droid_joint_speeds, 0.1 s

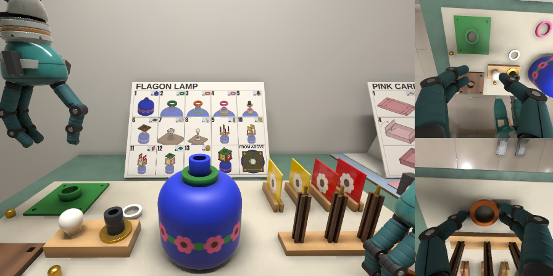R joints 74 76 -79 119 76 -69 -33, 393 -268 28, 0 1 -100, -10 100 1, 59, tips 0 -39 146, 12 37 146, -12 37 146. L joints 95 68 -75 90 -84 86 -47, 532 271 183, 0 0 -100, 0 -100 0, 53, tips 0 36 146, 12 -35 146, -12 -35 146. Torso joints 453. Base. Head 0 17. Camera 199 0 282, 96 0 -30, 0 -100 0

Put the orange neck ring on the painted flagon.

[0.01, 0.01, 0.01, 0.01, 0.02, -0.01, 0.00, 0.61, 0.000, 0.000, 0.000, 0.000, 0.000, 0.000, 0.000, 0.000, 0.000, 0.00, 0.00, 0.00, 0.00, 0.00, 0.00, 0.00, 0.58, 0.000, 0.000, 0.000, 0.000, 0.000, 0.000, 0.000, 0.000, 0.000, 0.000, 0.000, 0.000, 0.00, 0.00, 0.00]
